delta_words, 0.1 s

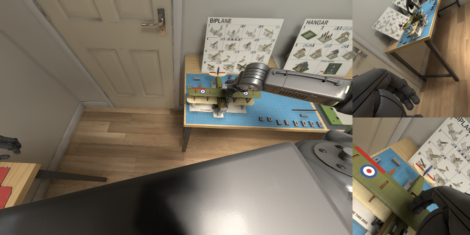R 234 477 370, 0 99 -14, 6 14 99, 67, tips 12 -1 105, 20 79 105, 5 79 104, -8 34 55, -18 33 50. L -491 382 85, 0 100 0, -74 0 -68, 14, tips 12 -26 104, 20 -53 105, 5 -53 105, -8 -34 55, -18 -33 50. Base. Head -12 62. Camera 1425, 0 88 48, 100 0 0

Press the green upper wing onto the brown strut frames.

R down 4 near 3 tipnear 2 open 1t500500500i501501501m501500503l500500500 L away 2 tipaway 0 close 1t500501499i500499500m500501500r500500501l501500499 B500500500
